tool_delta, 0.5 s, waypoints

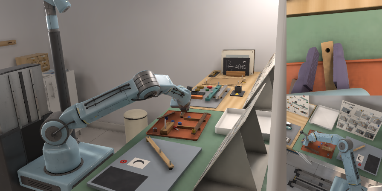R 209 535 1482, 24 65 72, 95 1 -32, 25. Base. Camera 559, -2 28 96, 100 7 0

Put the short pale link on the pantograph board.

R500500500500500500485 B500500500
